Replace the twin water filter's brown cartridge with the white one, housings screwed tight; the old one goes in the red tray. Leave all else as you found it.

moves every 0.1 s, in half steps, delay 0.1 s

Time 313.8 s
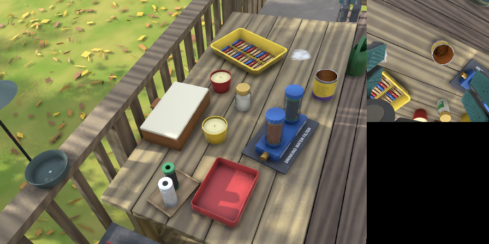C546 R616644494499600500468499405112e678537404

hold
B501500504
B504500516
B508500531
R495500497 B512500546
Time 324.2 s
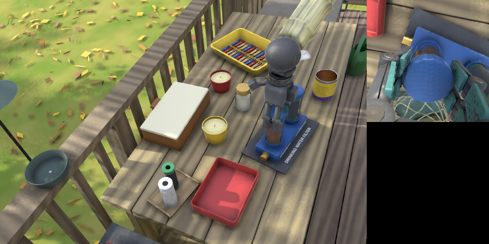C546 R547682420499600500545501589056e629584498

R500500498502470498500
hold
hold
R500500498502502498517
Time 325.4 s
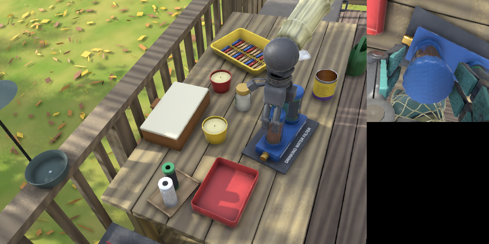C546 R546682420500600500559500580073e628584498

R500498498500610500500
R500500500500612500500e506450458
R502498500500614500500
R502498500500614500500e508444446
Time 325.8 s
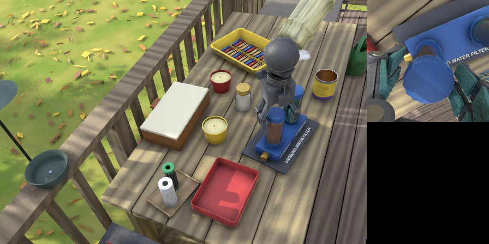C546 R546682420500600500599500511073e630574490

R500498498500616500500
R500500498500614500500e506440432
R500498500502614502500
R502498500502614500500e505442418
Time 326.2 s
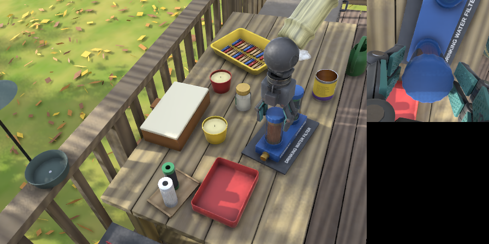C546 R546682420500600500573500432073e631561477

R502498498500614500500
R500498500500616502500e505450409
R500498500500614502500
R502498500500614500500
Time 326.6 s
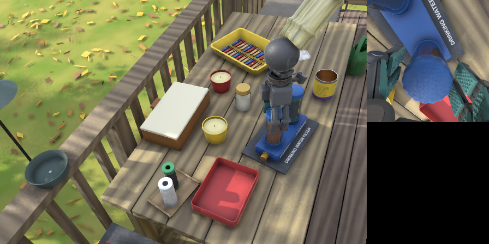C546 R546682420500600500495500400073e632549458

R500500500500614500500
R500500500500614500500e497472395
R500500500500614500500
R502500500500614500500e495484397
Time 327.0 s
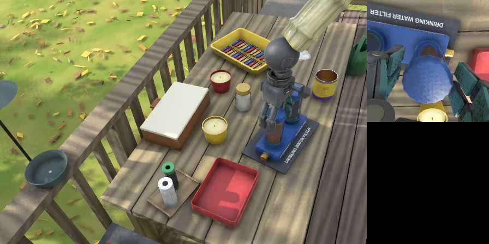C546 R546682420500600500422500438073e632541435

R502498500502614500500
R500498500502614500500e493494396
R500498500500614502500
R500500500500612500500
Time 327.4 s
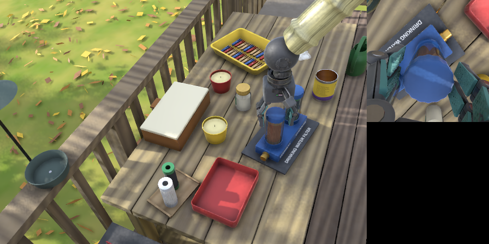C546 R546682420500600500402500519073e631539412

R502500500500612500500e489512396
R500500498502614500500
R502500500502614500500e487524397
R500500500500614502460
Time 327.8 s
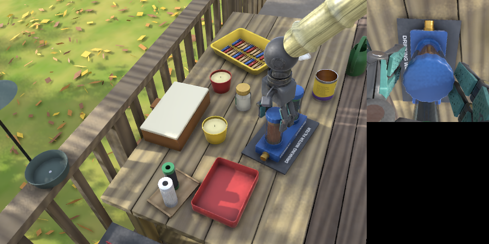C546 R546682420500600500450500587073e628541390

R500500500500582502460
R500500500500538500460
R500500500500508500460
R500500500500498500490
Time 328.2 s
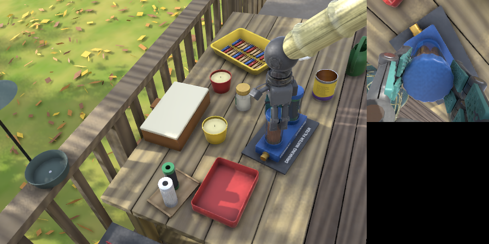C546 R547682420500600500497500600056e626546375

R500500500500468500490
R500500500500424500490
R500500500500394500500
R500500500500384500500e516472607
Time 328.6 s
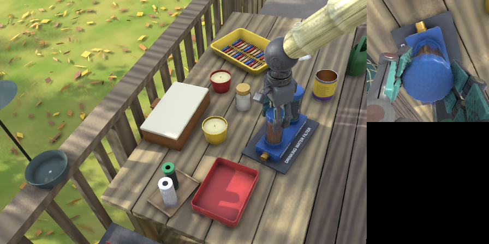C546 R546682420500600500461500592056e627544381

R502500500500384500500
R502500500498384498500
R502500498498386498500e511490616
R502500498498386498500
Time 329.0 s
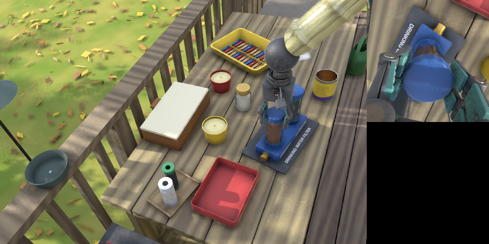C546 R546682420499600501405499530056e630539402

R502500498497386496500
R502500498497384496500e506510621
R502500500497384496500
R504500499499386496500
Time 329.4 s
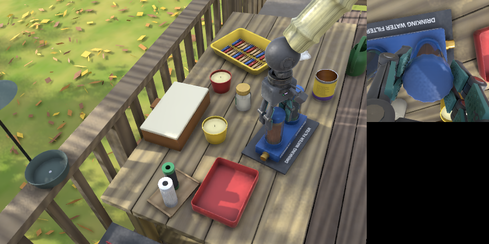C546 R546682420499600501415499448056e632539425

R504500499499386496500e501530616
R504500499499386496500
R504500499499384496500
R502500500500384498500e497552613
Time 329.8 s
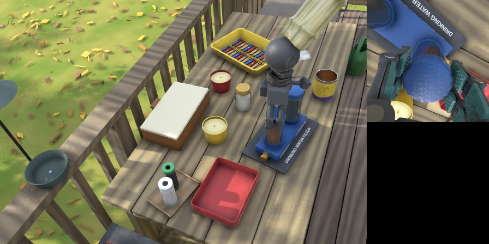C546 R546681420499600501483500401056e633545448

R502500500500386498500
R502500500499386496500
R502500500500386498500e493564593
R502500500500386498500
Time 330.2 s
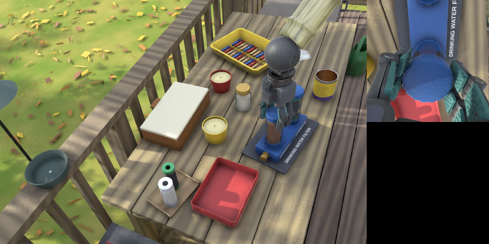C546 R546681420499600501564501423056e632555469

R502500500500386498500
R502500500500386498500e493568572
R502500500499384496500
R502500500497384496500
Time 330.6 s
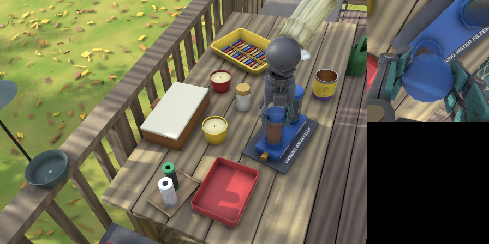C546 R547681420499600501600501498056e631568485

R500500500499388496500e491560550
R500500500500390498500
R500500500500390498500
R500500500502390498500e491546530
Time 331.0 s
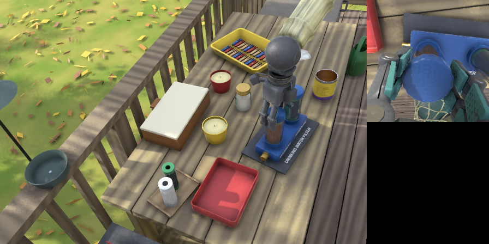C546 R547681420499600500568501573056e630581496

R500500500502412498500
R500500500502452498500
hold
hold
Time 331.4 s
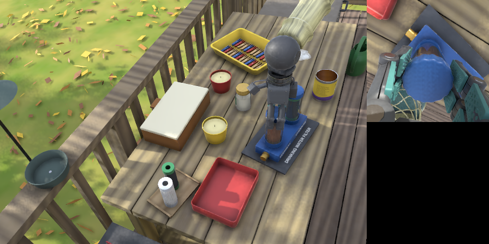C546 R547681420499600500524500597056e629588501

R500500500502502500517
hold
hold
hold
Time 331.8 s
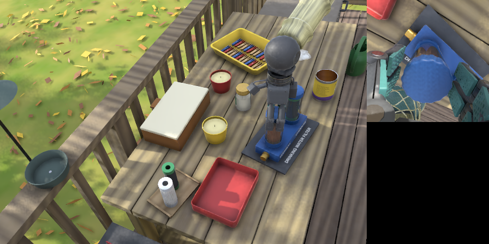C546 R547681420499600500524500597073e629588501

R502498498500504500500
R502500498500540500500
R502500498500584500500
R500498498500606500500e505460473
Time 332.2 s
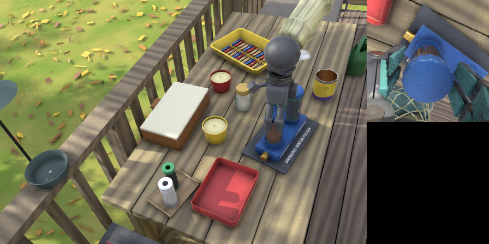C546 R547681420500600500544500590073e629586500

R500498498500608500500
R500500500500608500500e506454466
R500500500500610500500
R502498500500612502500e508446456
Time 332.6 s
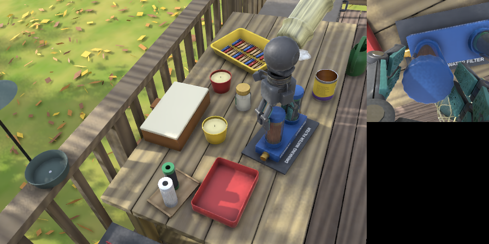C546 R546681420500600500595500530073e630577493

R502498500500612502500
R500498498500612500500
R500498498500614500500e506442432
R500498498500616500500
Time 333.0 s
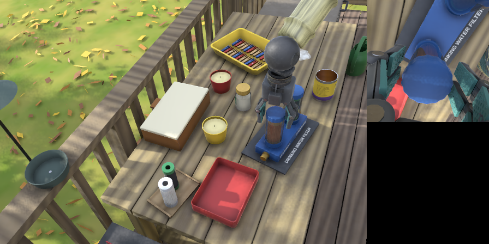C546 R546681420500600500586500449073e631565481

R502498500500616500500e505442420
R500498500502614500500
R500498500502614500500e505448407
R500500500500614502500
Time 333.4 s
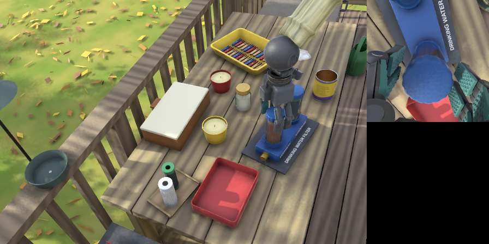C546 R546681420500600500518500402073e632552464

R502500500500614502500
R502498498500614500500e499462396
R500498498500614500500
R500500500500614500500e495476397
